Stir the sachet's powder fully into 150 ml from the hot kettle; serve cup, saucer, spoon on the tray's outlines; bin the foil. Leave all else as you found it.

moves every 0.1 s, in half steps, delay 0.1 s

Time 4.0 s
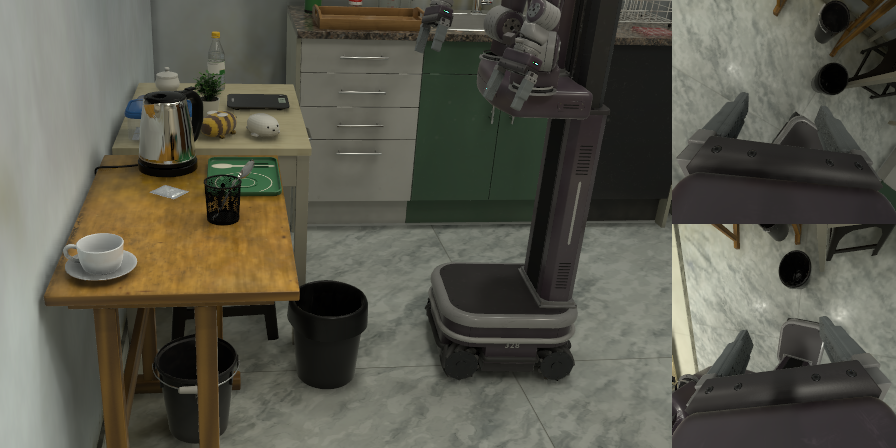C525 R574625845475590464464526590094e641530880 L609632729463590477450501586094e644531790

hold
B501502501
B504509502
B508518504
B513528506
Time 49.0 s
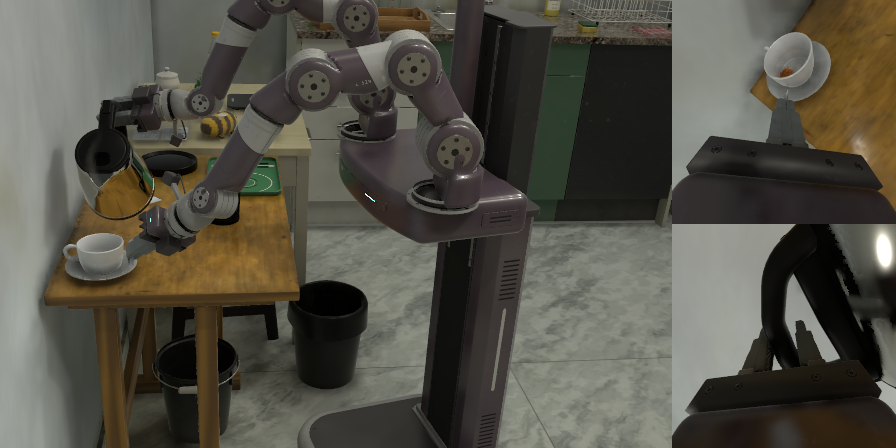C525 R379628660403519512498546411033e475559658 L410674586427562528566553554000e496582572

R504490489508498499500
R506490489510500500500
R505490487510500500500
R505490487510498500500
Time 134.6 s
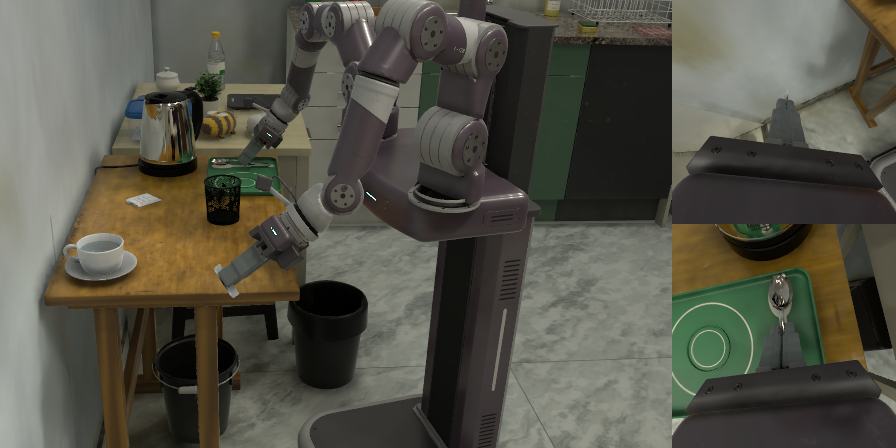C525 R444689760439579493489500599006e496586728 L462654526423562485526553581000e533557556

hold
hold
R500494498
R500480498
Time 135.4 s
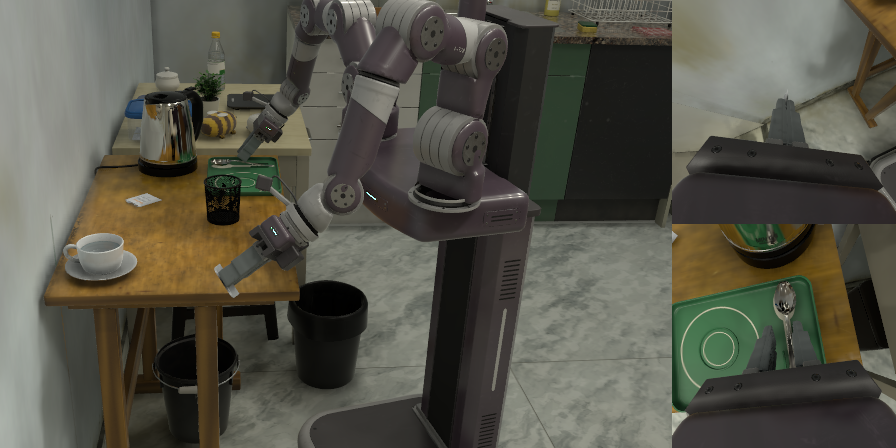C525 R442682755440579491489502599026e495578724 L462654526423562485526553581000e533557556

R463476392468498486500
R461486383464500487500
R461488383466500488500
R461492383470498488500
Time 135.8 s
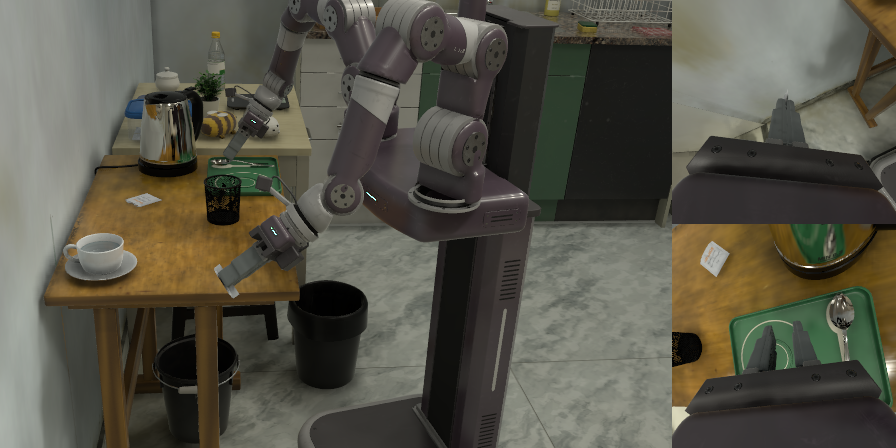C525 R436678736446581476490522597026e489573718 L462654526423562485526553581000e533557556

R461492383472498489500
R459494381472498489500
R460494385473500491500
R461496383473500491500
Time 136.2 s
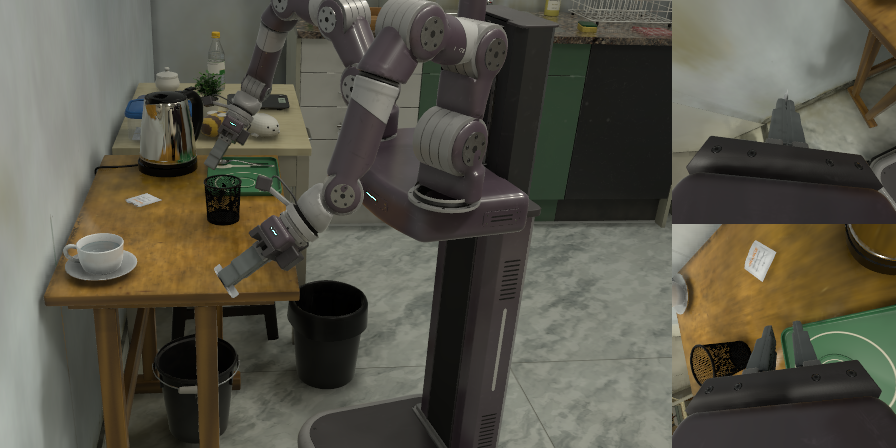C525 R426677708455578458492544589026e477571708 L462654526423562485526553581000e533557556

R460496385473500491500
R460498385473498491500
R458498385475498491500
R460500387475500491500
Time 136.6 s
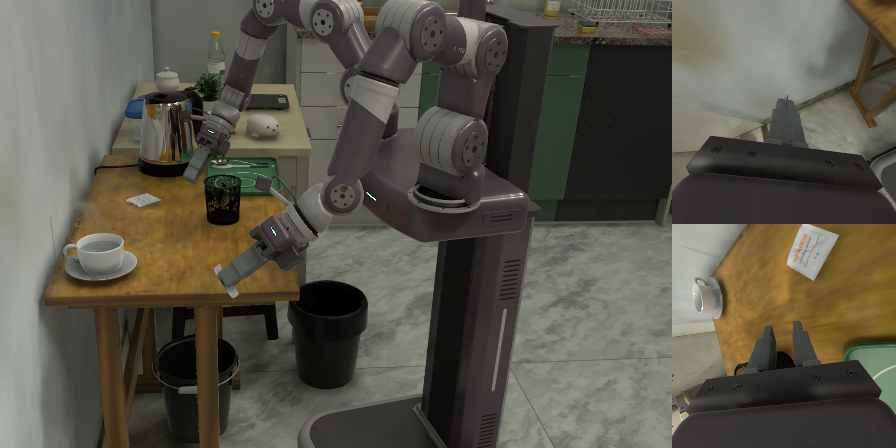C525 R419677687460573445496558581026e470573701 L462654526423562485526553581000e533557556

R460500387473500491500
R460500385471500491500
R458500385471500491500
R458502386472500489500
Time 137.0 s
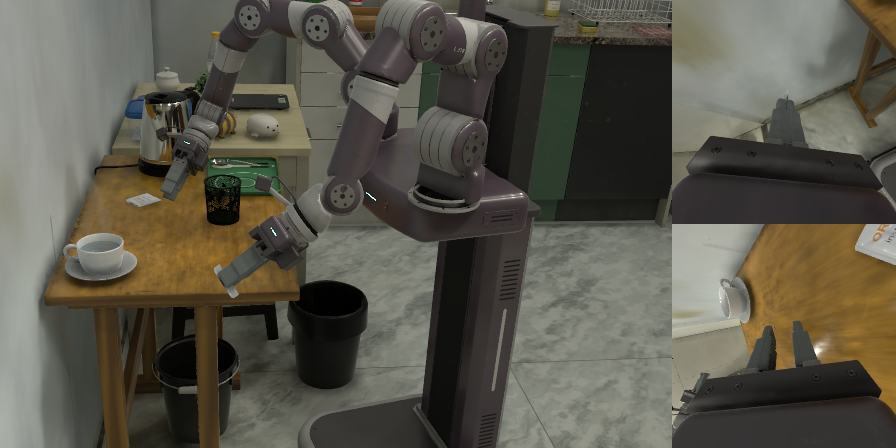C525 R409677659466563431501574567026e459580687 L462654526423562485526553581000e533557556

R459506389470500488500
R460508387464500487500
R461512391462500487500
R468518409471500491500
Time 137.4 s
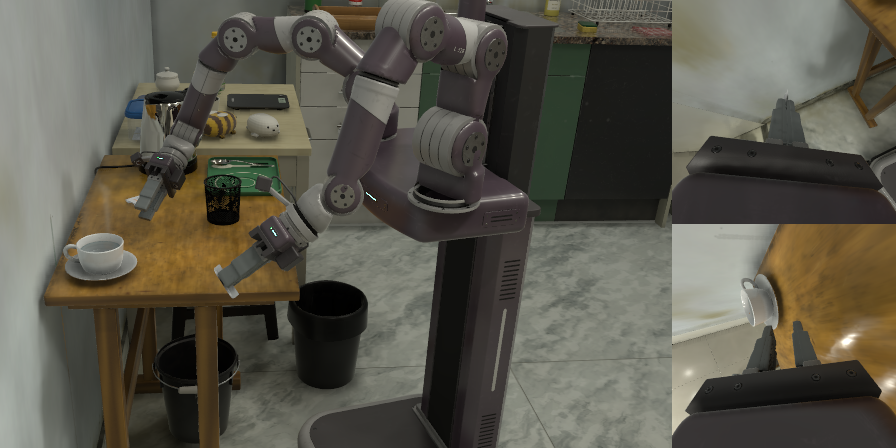C525 R400679635472549417509587548026e451593676 L462654526423562485526553581000e533557556

R478522433485502495500
R488514463
hold
R500498500500500502500
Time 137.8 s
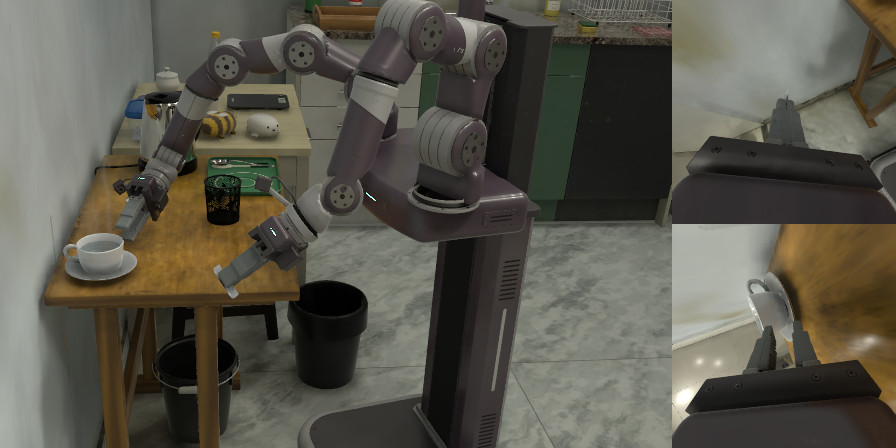C525 R396682623474541413513591539026e449600671 L462654526423562485526553581000e533557556

hold
hold
R499512494500500500489
R498526487
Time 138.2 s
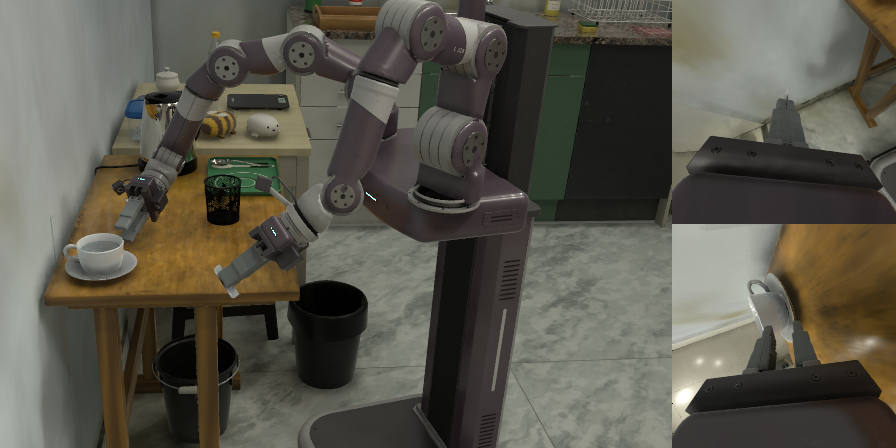C525 R396682623474541413512591539026e449600671 L462654526423562485526553581000e533557556

R498528479
R495520475
R495512475
R496504475
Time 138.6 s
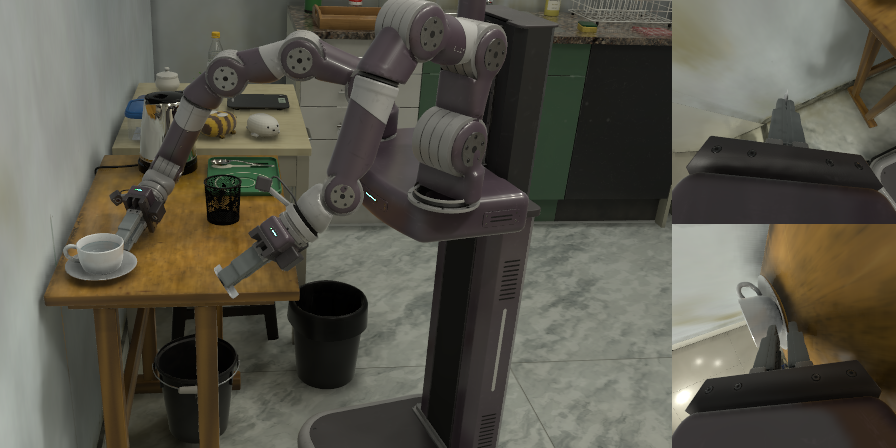C525 R395688618474541413512591539015e448607668 L462654526423562485526553581000e533557556

R495500481
R495498485
R498498491
hold
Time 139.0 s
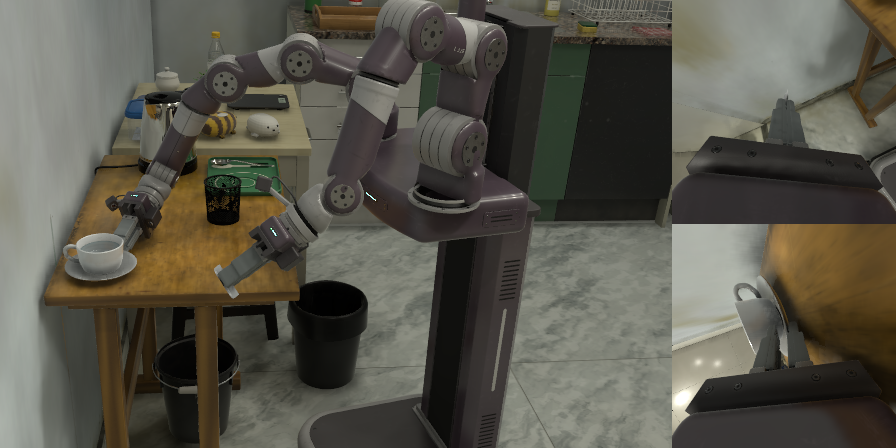C525 R394689614474541413512591539016e448608665 L462654526423562485526553581000e533557556

hold
hold
hold
hold
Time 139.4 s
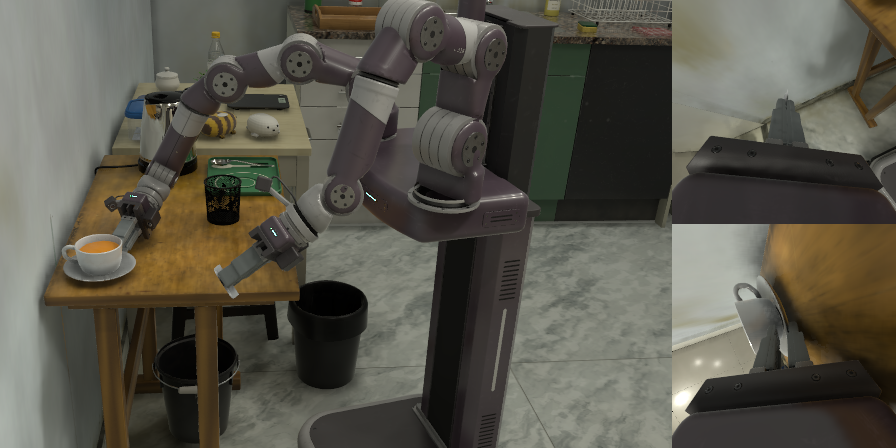C525 R394689614474541413512591539016e448608665 L462654526423562485526553581000e533557556

hold
R502498502
hold
hold
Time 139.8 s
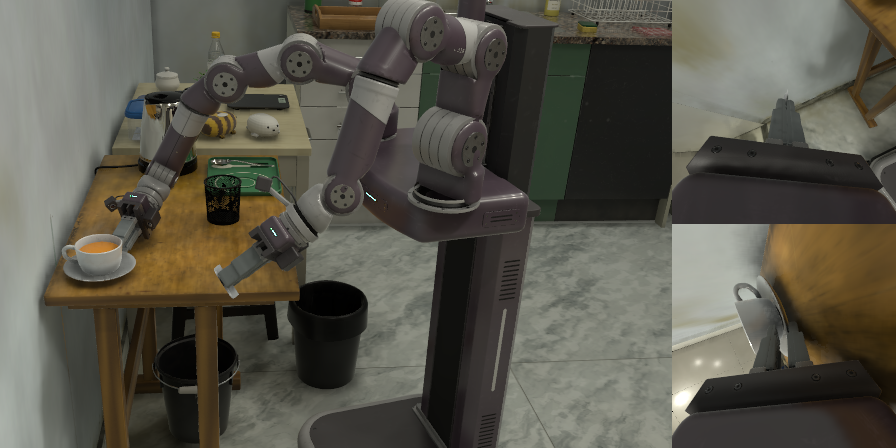C525 R394689614474541413512591539015e448608666 L462654526423562485526553581000e533557556

hold
hold
hold
hold
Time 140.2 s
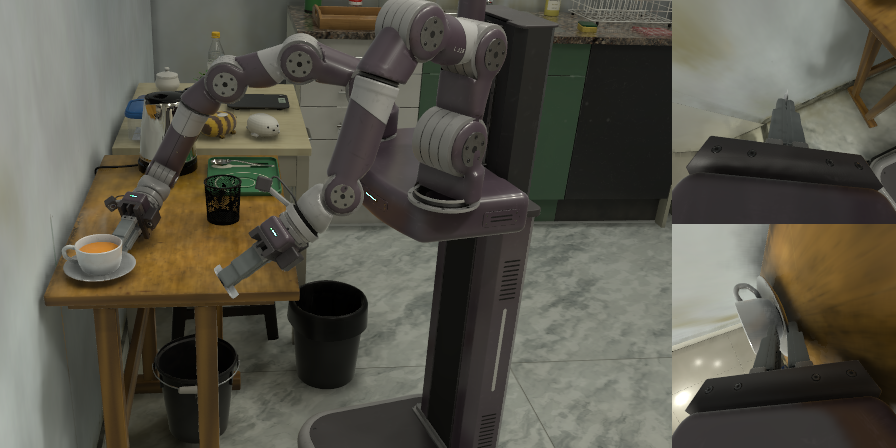C525 R394689614474541413512591539015e448608666 L462654526423562485526553581000e533557556

hold
hold
R502498500500500500485
hold
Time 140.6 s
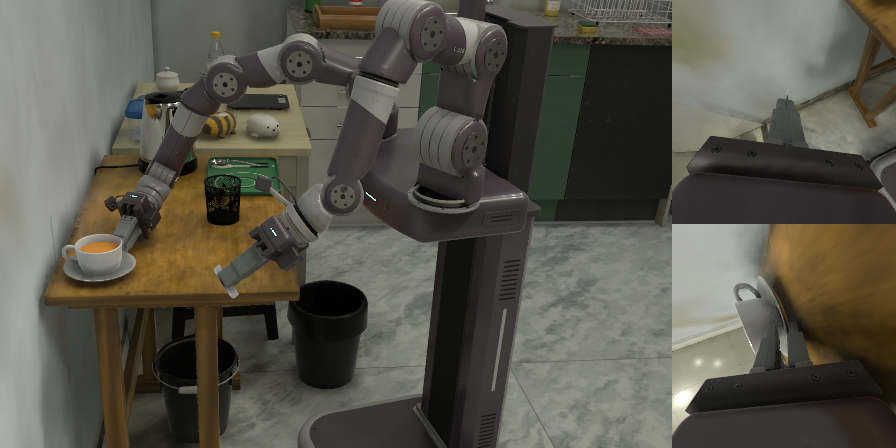C525 R394689614474541413512591539015e448608666 L462654526423562485526553581000e533557556

hold
hold
hold
hold
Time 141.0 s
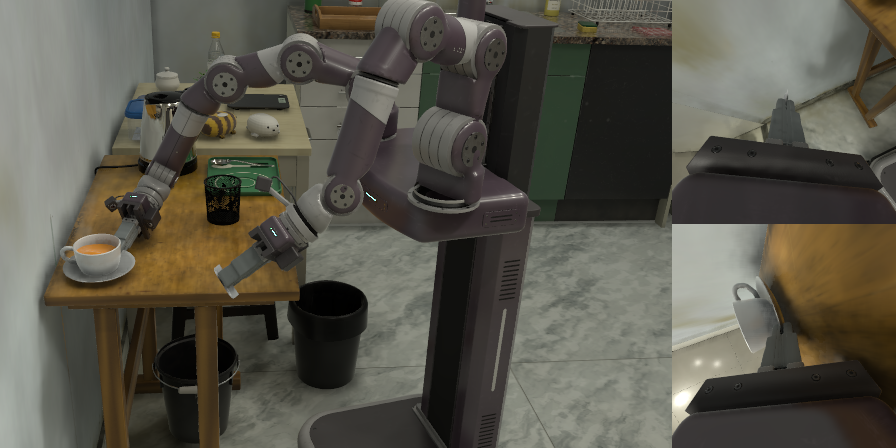C525 R394689615474541413512591539003e448608666 L462654526423562485526553581000e533557556

R502496498498500502500
R502494498496500501500
R502492500493500503500
R500486500491500504500
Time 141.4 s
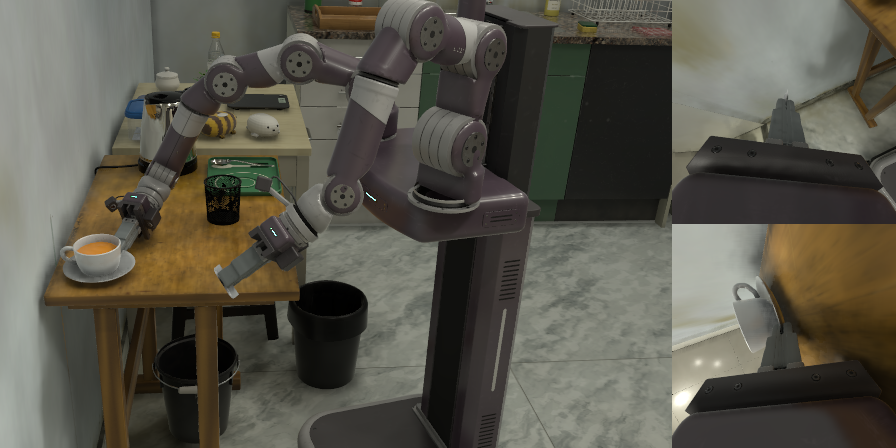C525 R394689614474541413512591539003e448608666 L462654526423562485526553581000e533557556

R502482500489500504500
R502478500489500504500
R502480500489500504500
R502480500489500504500
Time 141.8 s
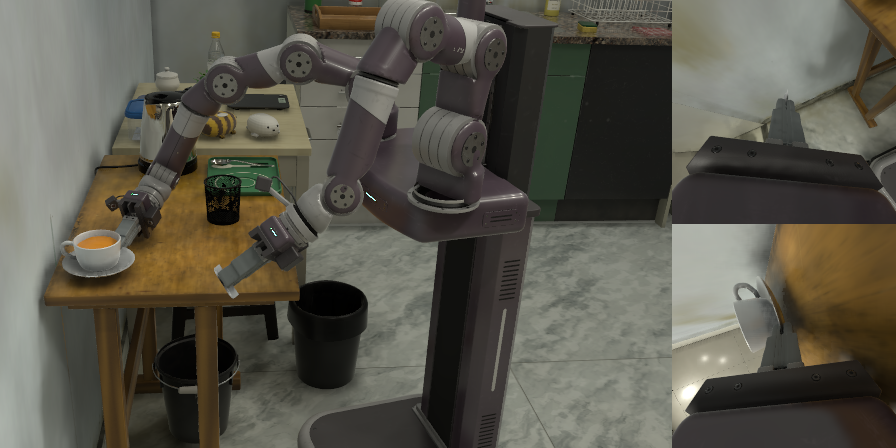C525 R394686614473535410510594533003e448608667 L462654526423562485526553581000e533557556

R502486500
hold
R502494500496500501500
hold
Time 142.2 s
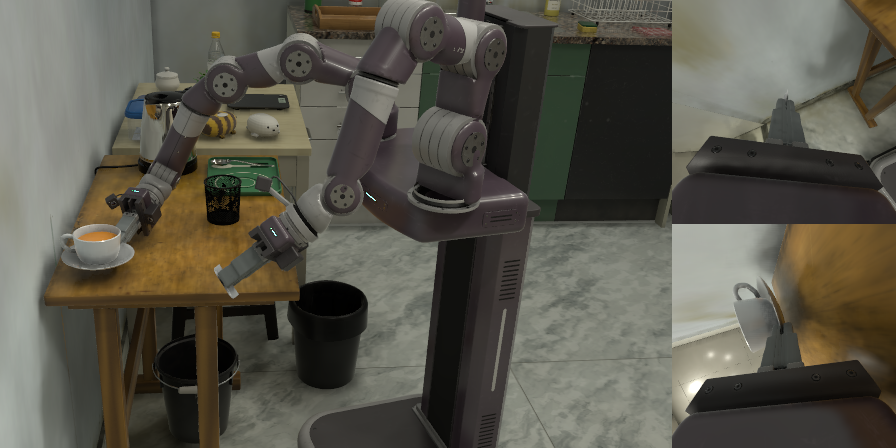C525 R394685614473532409509595531003e448608667 L462654526423562485526553581000e533557556

hold
hold
hold
hold
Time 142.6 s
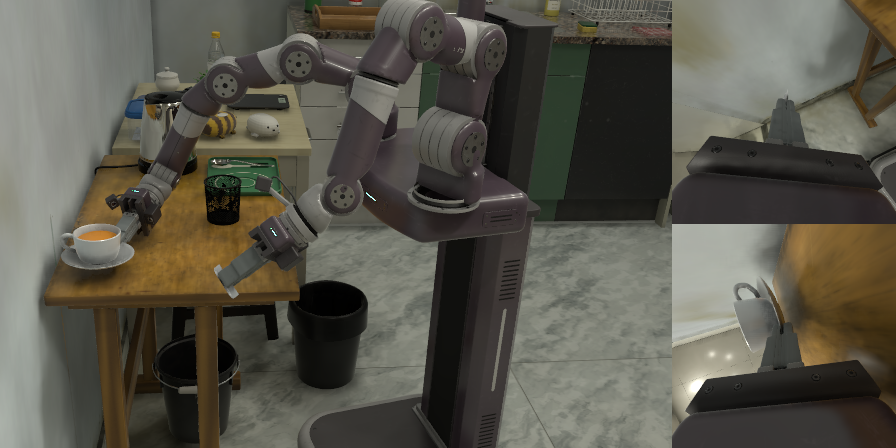C525 R394684614473531409509595530003e448608667 L462654526423562485526553581000e533557556

hold
hold
hold
hold
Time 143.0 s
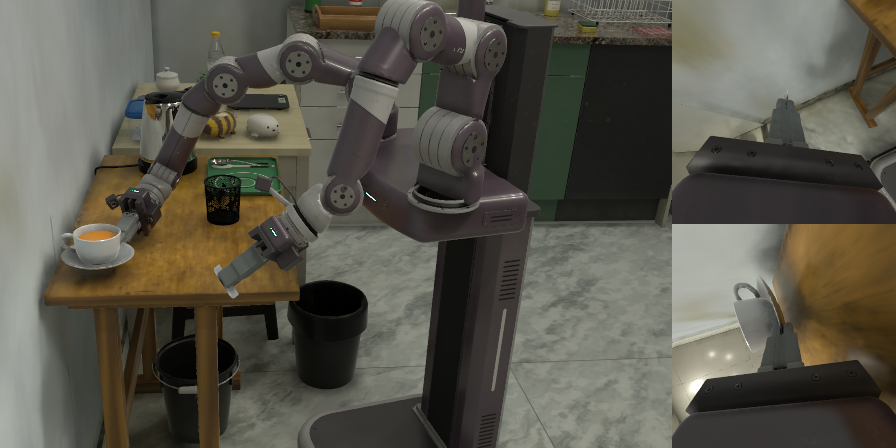C525 R394684614473531409509595530003e448608667 L462654526423562485526553581000e533557556

hold
hold
hold
hold
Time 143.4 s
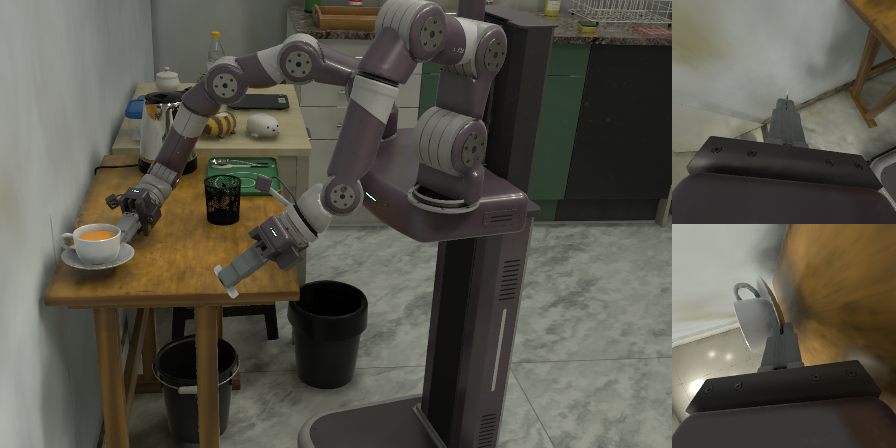C525 R394684614473531409509595530003e448608667 L462654526423562485526553581000e533557556

hold
hold
hold
hold
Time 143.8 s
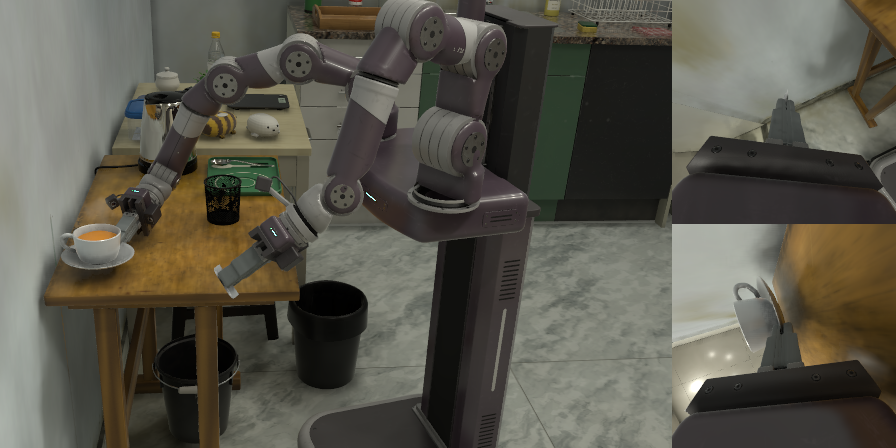C525 R394684614473531409509595530003e448608667 L462654526423562485526553581000e533557556

hold
hold
hold
hold
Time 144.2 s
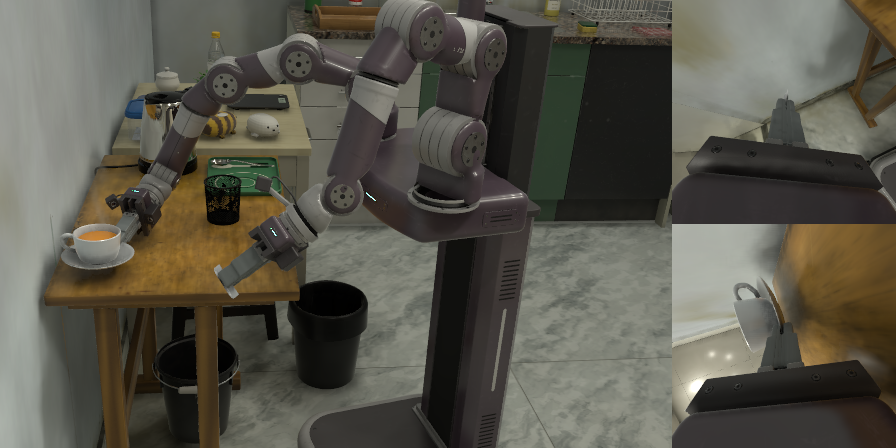C525 R394684614473531409509595530003e448608667 L462654526423562485526553581000e533557556

hold
hold
hold
hold
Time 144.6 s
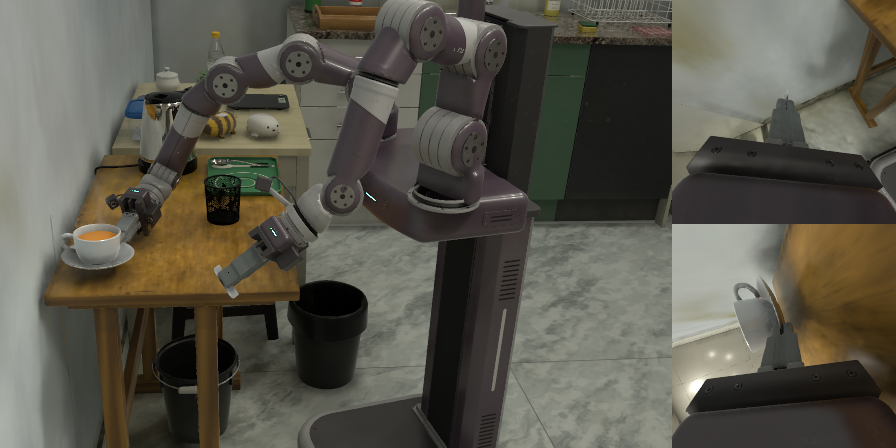C525 R394684614473531409509595530003e448608667 L462654526423562485526553581000e533557556

R502492500
R502488500
R502482500500500500500
R504476501
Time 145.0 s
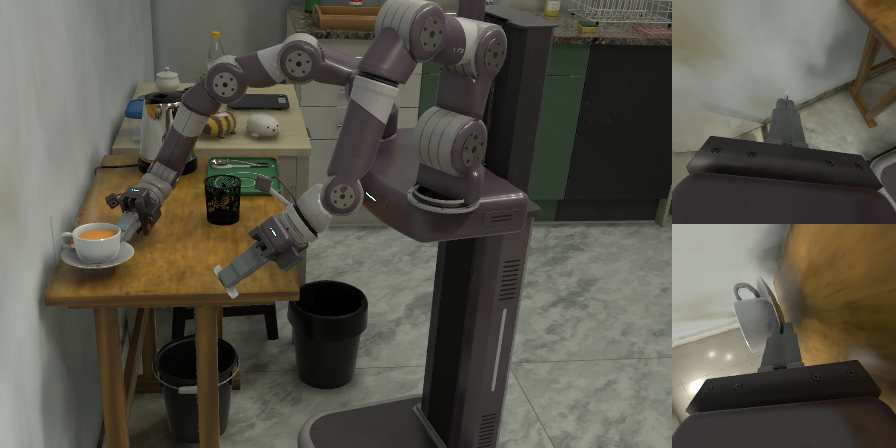C525 R394683614473531409509595530003e448607667 L462654526423562485526553581000e533557556

R506456503500500500500
R507440507
R511426516
R516426523
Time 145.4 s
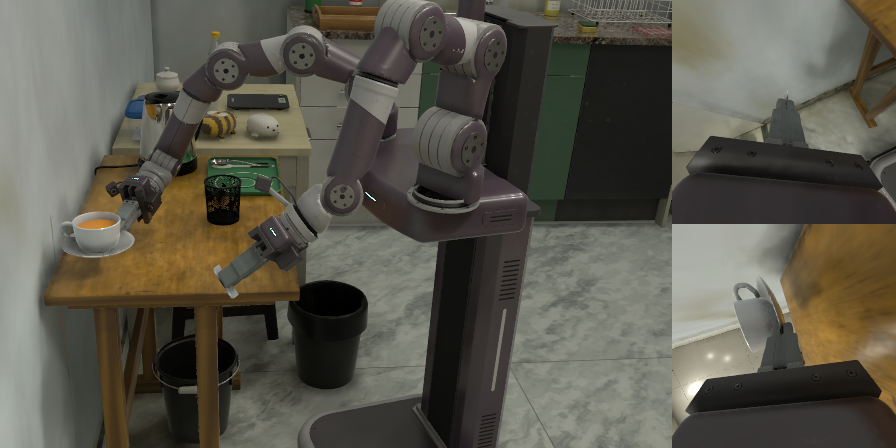C525 R395674616472533410510594532003e450595668 L462654526423562485526553581000e533557556

R520428532498502502500
R523432539498506502500
R526440545496508501500
R529444550496508501500
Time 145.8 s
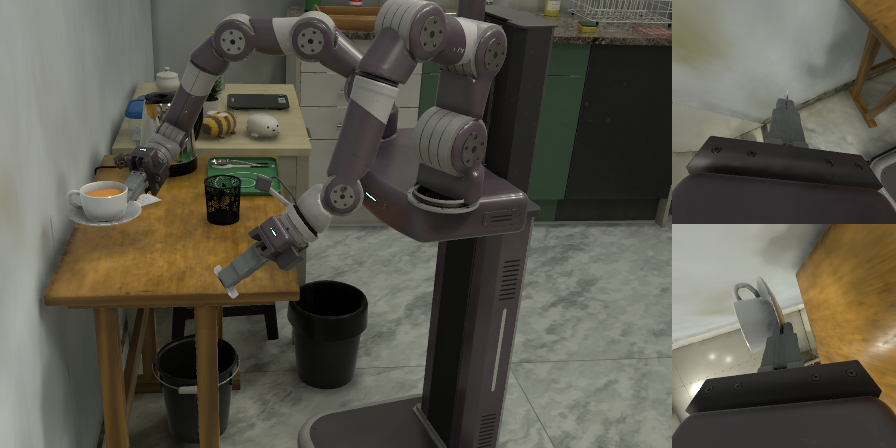C525 R398662622470534411511594532003e453584671 L462654526423562485527553581000e533557556

R533452555498508500500
R532456557498508500500
R534460559498508502500
R535464561496508501500
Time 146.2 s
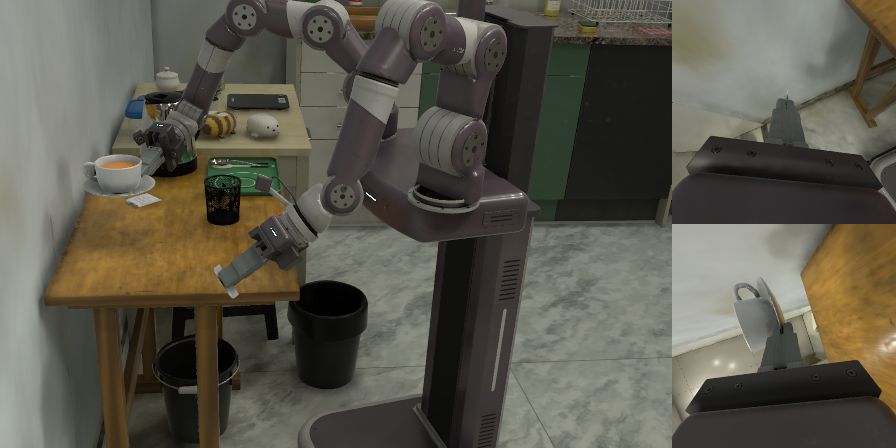C525 R405651635464534413513594531003e462571680 L462654526423562485527553581000e533557556

R537468564496506501500
R537472564498506502500
R537476564498508502500
R539480564498508502500
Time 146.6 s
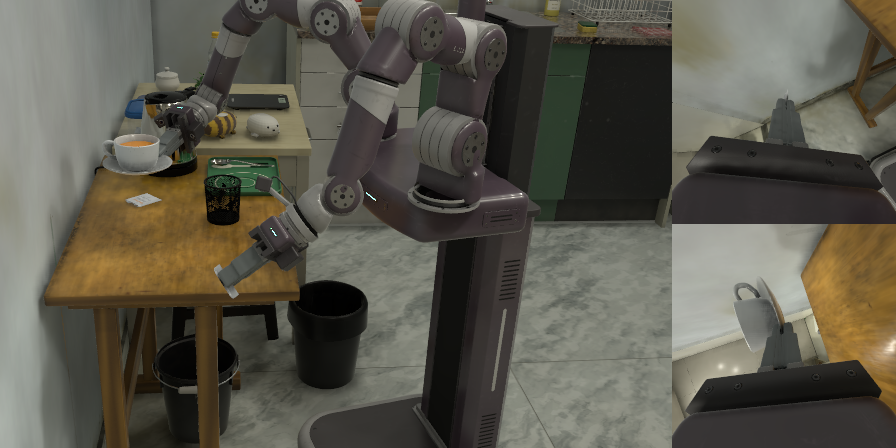C525 R411646647460533415514594530003e467567686 L462654526423562485527553581000e533557556

R539482566498508502500
R539484566498506500500
R539486566498506500500
R539490566498508502500
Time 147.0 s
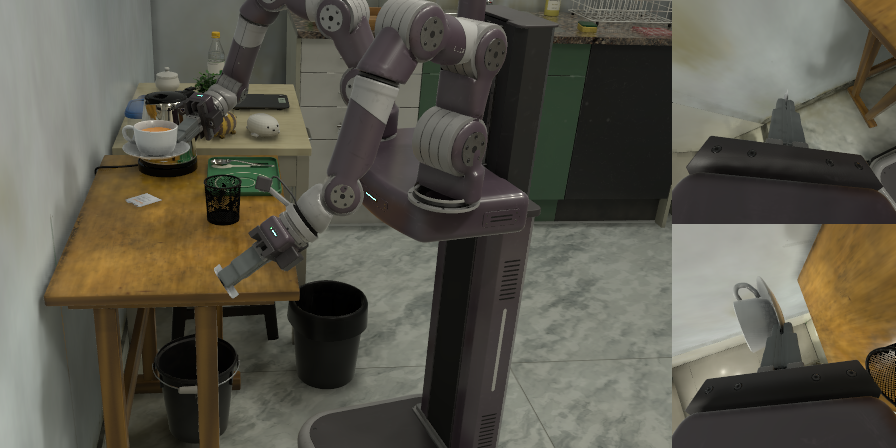C525 R419643662455533417516594529003e474563694 L462654526423562485527553581000e533557556

R539492566498508502500
R539494566498506502500
R538496568498506502500
R538500568498508502500
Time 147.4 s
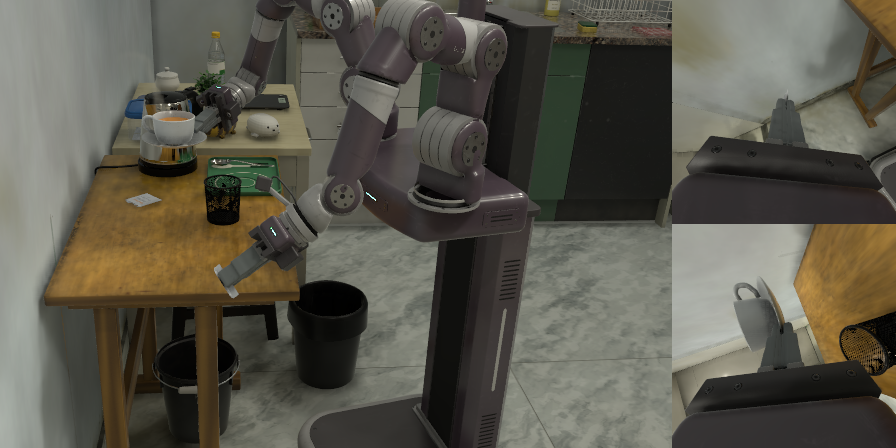C525 R426642676451533419518594528003e481562702 L462654526423562485527553581000e533557556

R539502566498508502500
R541504566498508502500
R541506566498508502500
R539508566498508502500
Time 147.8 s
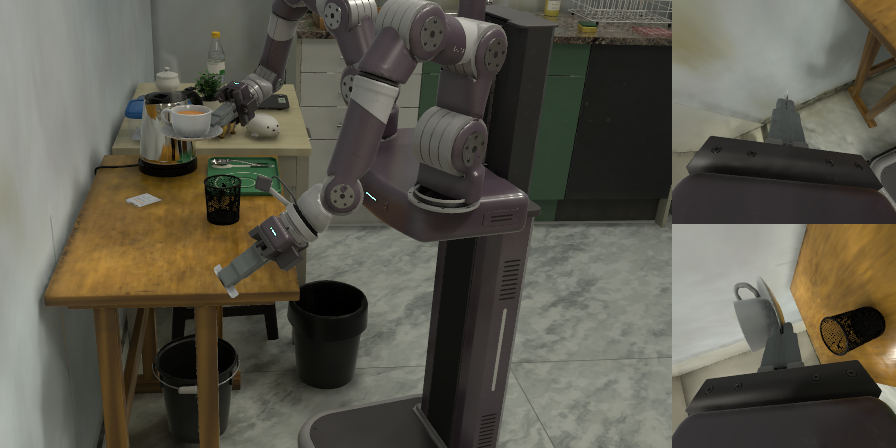C525 R434643691447533422519594527003e487563711 L462654526423562485527553581000e533557556

R537512566500508502500
R537516566500508502500
R537520564498508502500
R537522564498508502500
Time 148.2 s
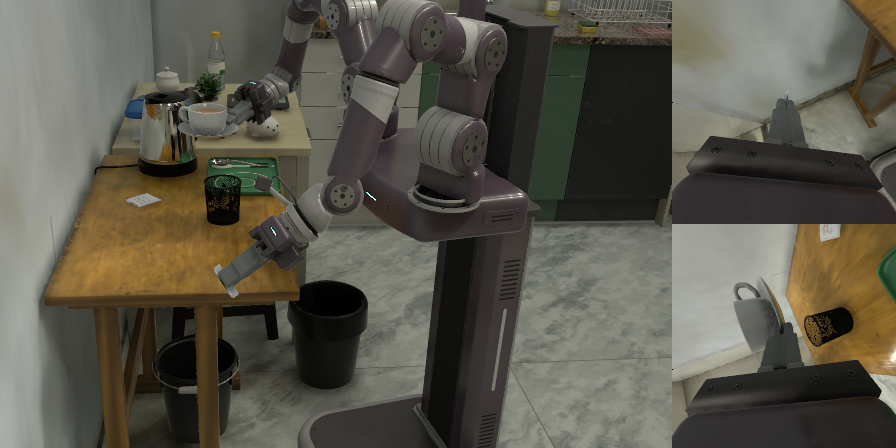C525 R441646705442533425521594526003e493567719 L462654526423562485527553581000e533557556

R537526564498508502500
R536528559498508502500
R534534559500508502500
R532538557500510502500
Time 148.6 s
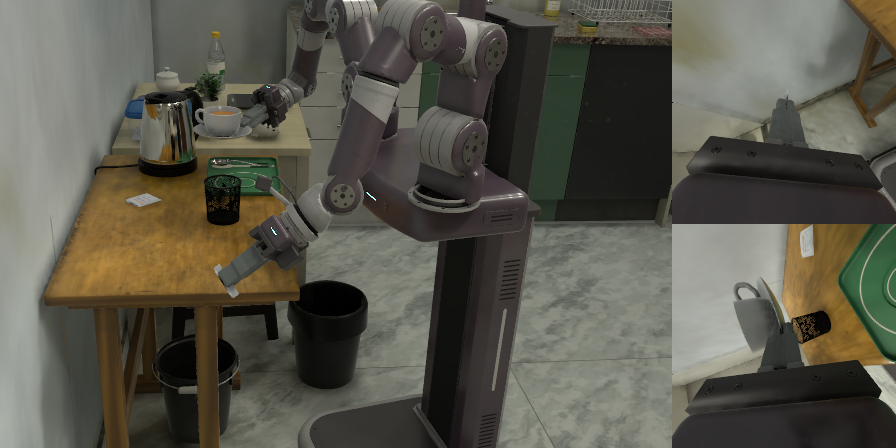C525 R449652719438533428522594524003e499575727 L462654526423562485527553581000e533557556

R531544552498510502500e525544539 Le502500500
R528550548498510502500
R525556543500508502500
R523562539500508502500
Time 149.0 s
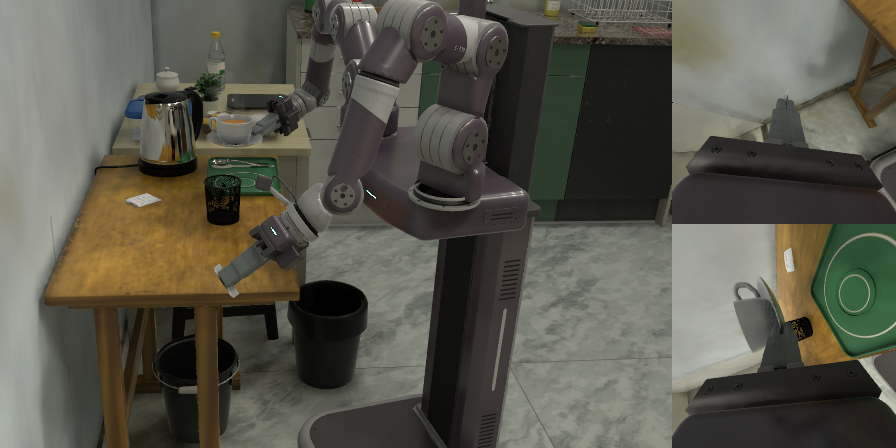C525 R455662731434533433524594523003e504584735 L462654526423562485526553581000e533557556

R519562530
R512560521
R508552512
R505542505
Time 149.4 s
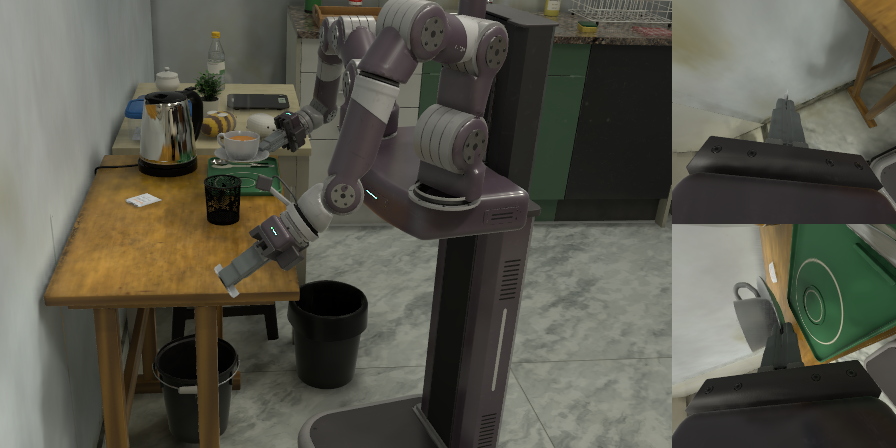C525 R458675738432533435524594522003e507598739 L462654526423562485526553581000e533557556

R504530501
R504518501
R502506498
hold
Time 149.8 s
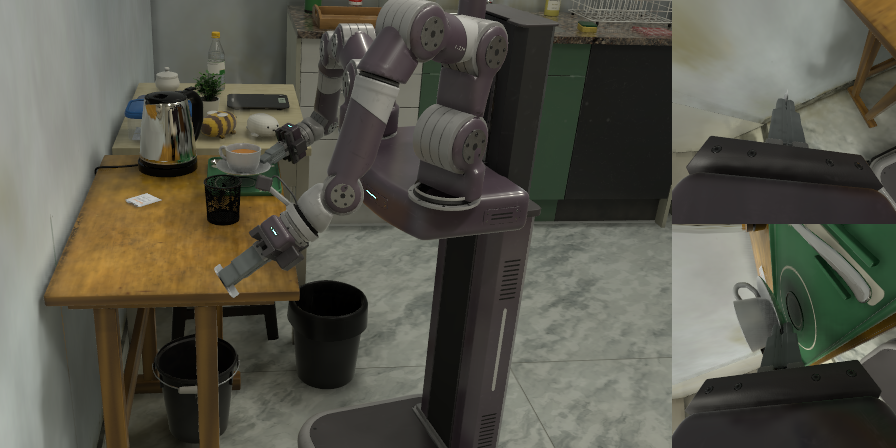C525 R459683739431533435525594522003e508606740 L462654526423562485526553581000e533557556

R500496498
hold
hold
hold
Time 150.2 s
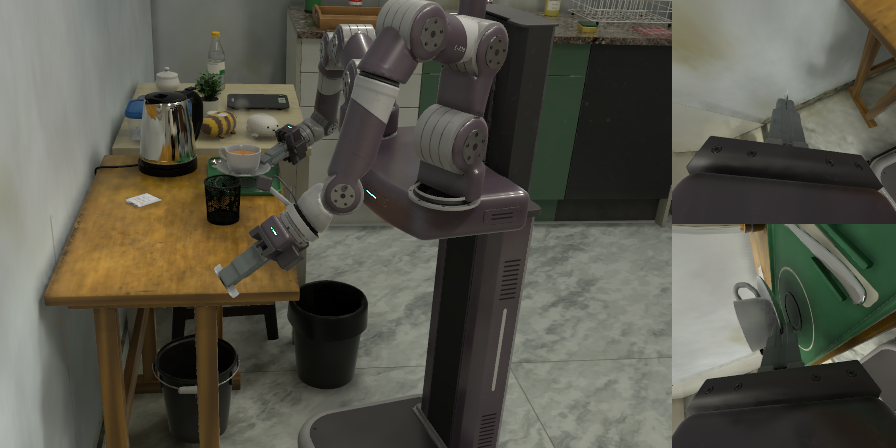C525 R459683739431533435525594522003e508606740 L462654526423562485526553581000e533557556

hold
hold
hold
R501502496 Le509506508
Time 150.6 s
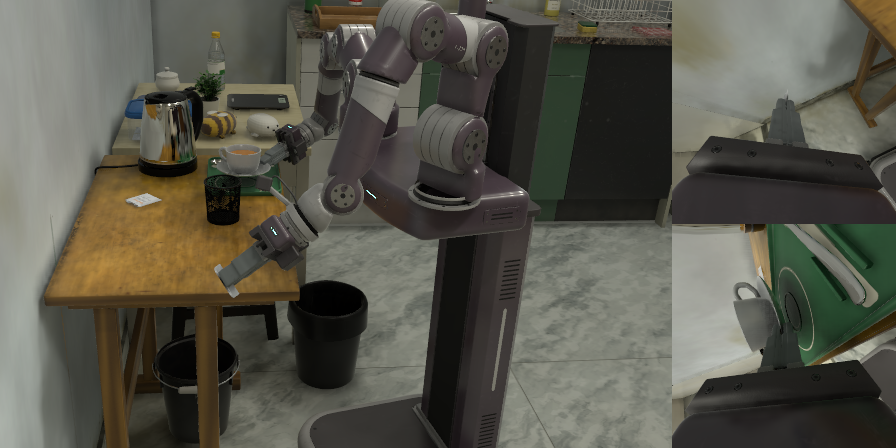C525 R459683739431533435525594522003e508606740 L462654526423562485526553581000e533557556

R501508496500500502500
R501514494
R499516496502500500500
R499516494503502496500
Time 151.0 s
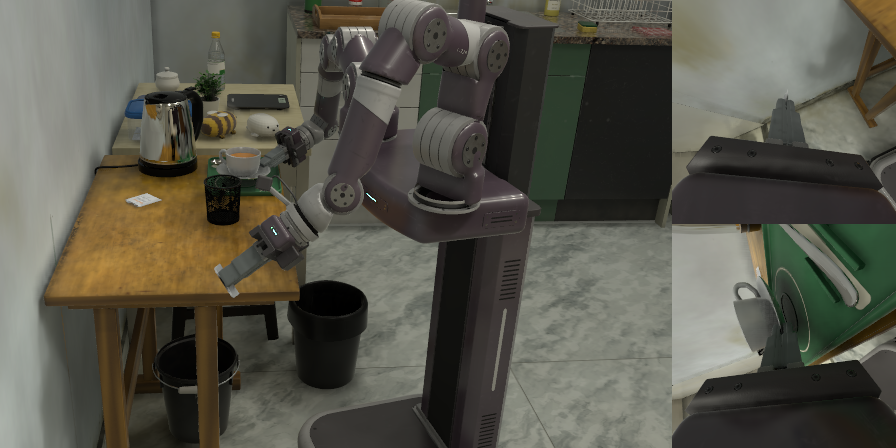C525 R459686738432534435525594523003e507608740 L462654526423562485526553581000e534558557

R501508496505500495500
R502498498505500497500
R502494498503500496500
hold
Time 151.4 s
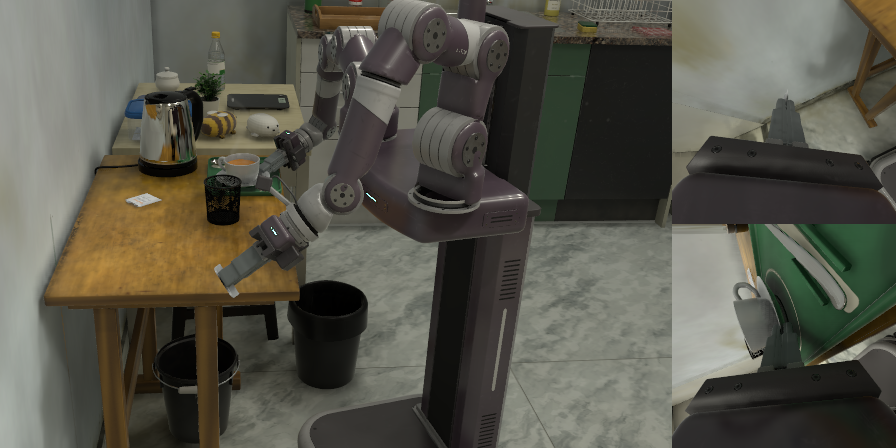C525 R459688738433539437529592527003e507607740 L462654526423562485526553581000e534558557

hold
hold
hold
hold
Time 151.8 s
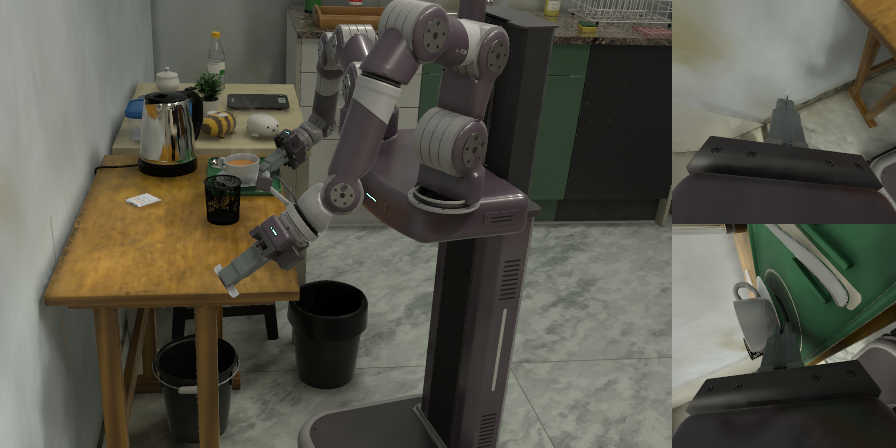C525 R459688738433541438530591527003e507605739 L462654526423562485526553581000e534558557

R501494496
R499494496
hold
hold
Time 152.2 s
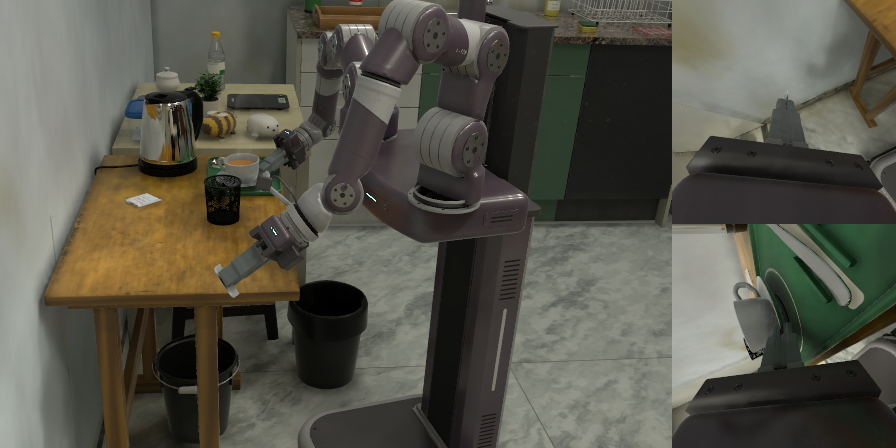C525 R459688738433541438530591527003e506605739 L462654526423562485526553581000e534558557

hold
hold
hold
hold
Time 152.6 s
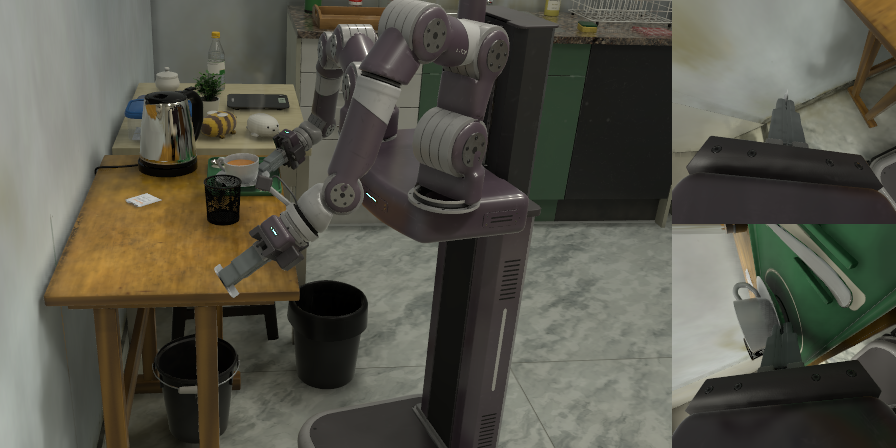C525 R459688738433541438530591527003e506605739 L462654526423562485526553581000e534558557

hold
hold
R502496498500500502511
R500498498502500500500
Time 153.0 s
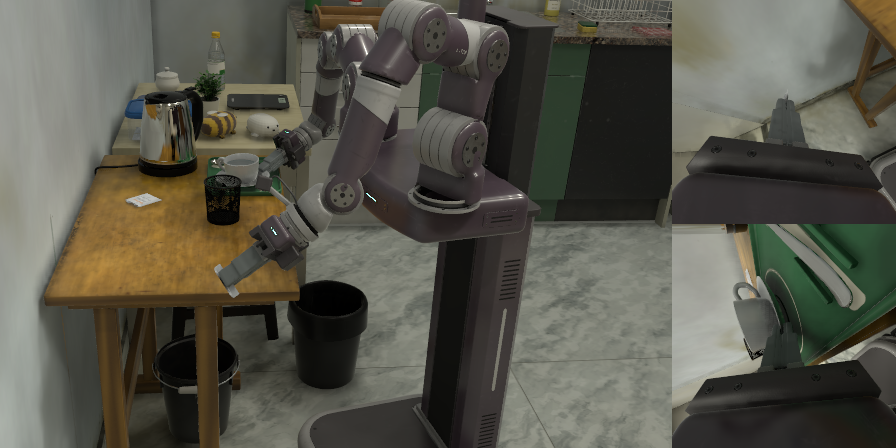C525 R459688738433541438530591527003e506605739 L462654526423562485526553581000e534558557

R500498498
R502496498
R504492501
R509488506
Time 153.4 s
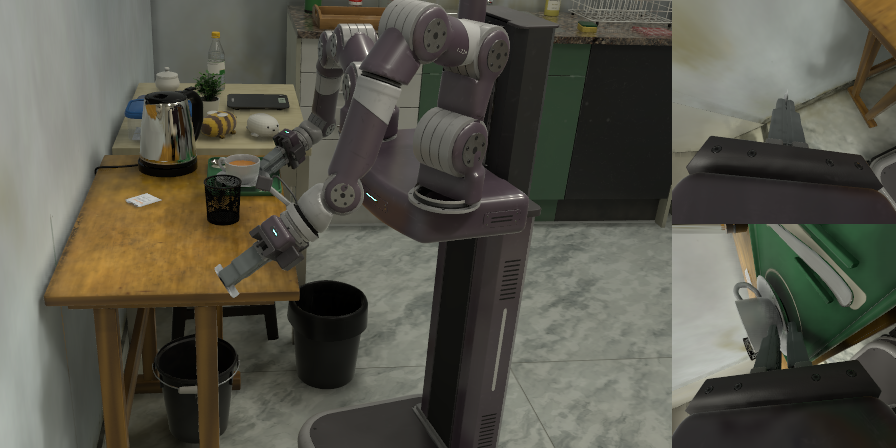C525 R459688738433541438530591528014e506605739 L462654526423562485526553581000e534558557

R518484513
R525474521
R530462524
R512444510504494501500
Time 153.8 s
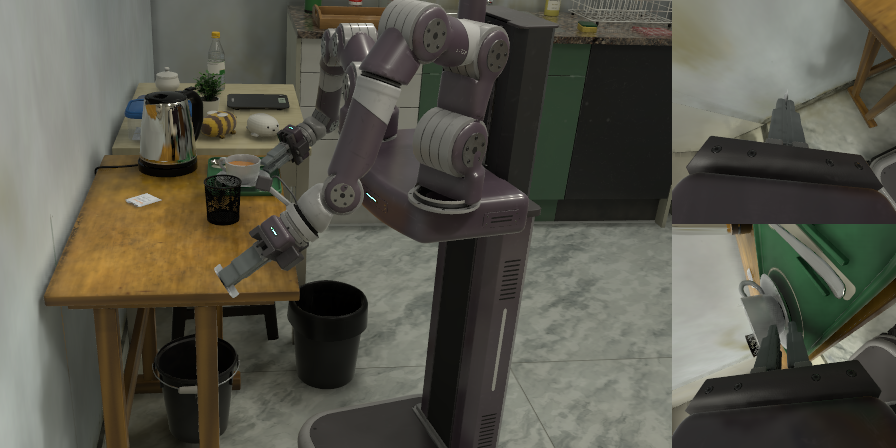C525 R462685741433541438530591528014e509603740 L462654526423562485526553581000e534558557

R484422489510486502500
R456422465522476502500
R438442452536466505500
R425458445544460506500
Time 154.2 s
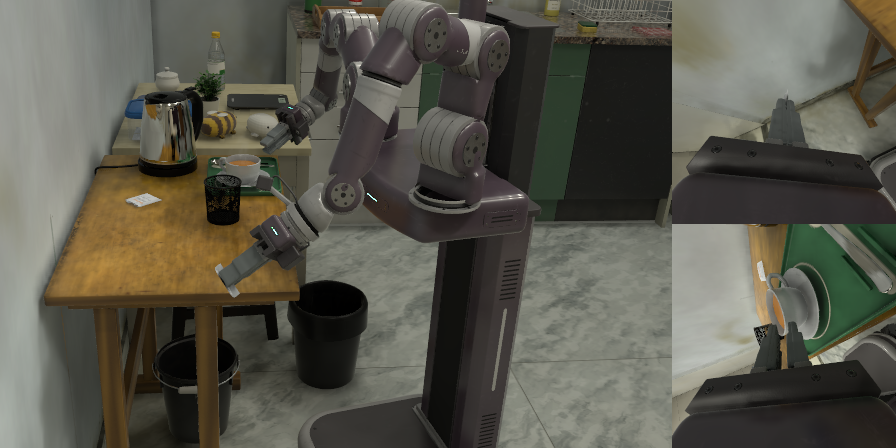C525 R460671740439546436526589538014e506589737 L463654526423562485526553581000e534558557

R421468443543456508500
R416476440541454512500
R412482439540454514500
R410486439538454515500
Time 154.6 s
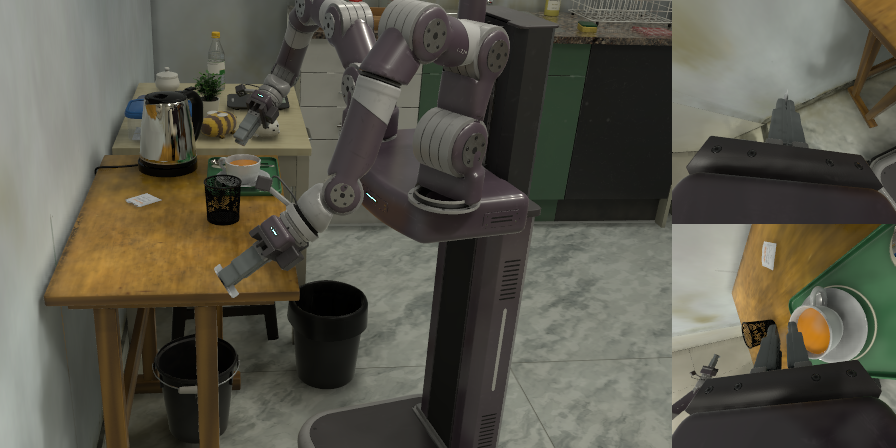C525 R443664728455563436504572569014e491576725 L462654526423562485526553581000e534558557

R408490438538452517500
R405496440537452519500
R405502440537454521500
R407508442536456523500
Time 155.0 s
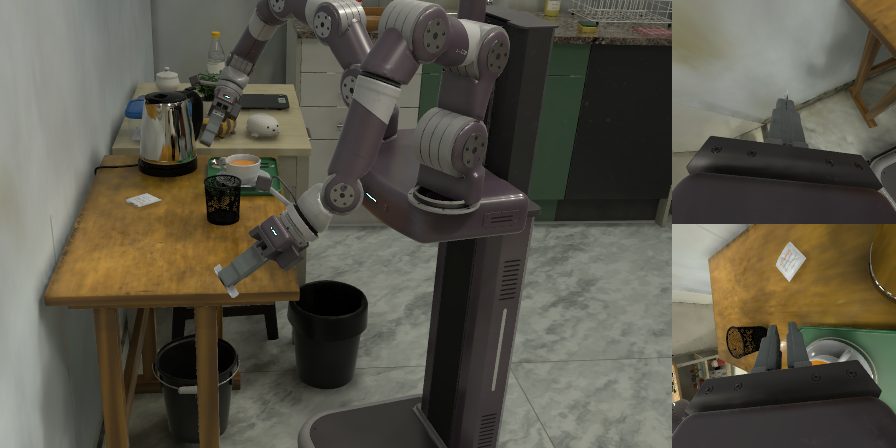C525 R420662713470577444466546582014e475572709 L462654526423562485526553581000e534558557

R409514445536456525500
R414522450538458527500
R421530455537460529500
R437540464530470526500
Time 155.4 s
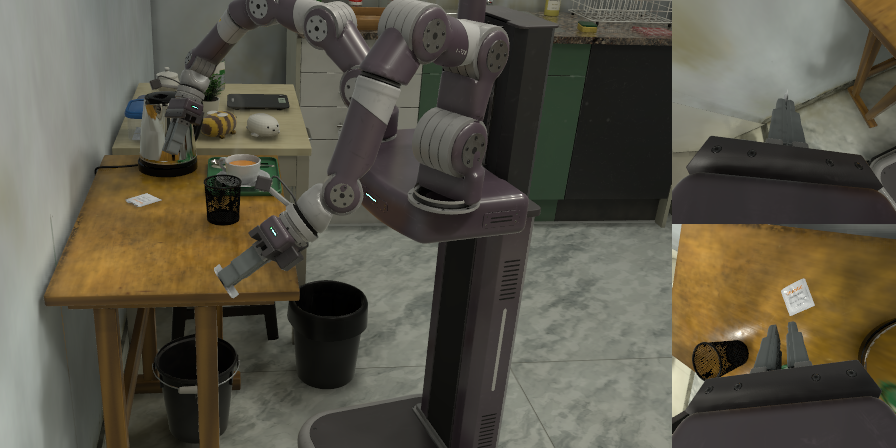C525 R401666702471585456434516574014e465575699 L462654526423562485526553581000e534558557

R456550474519480518500
R476540485509490508500
R493520495
hold
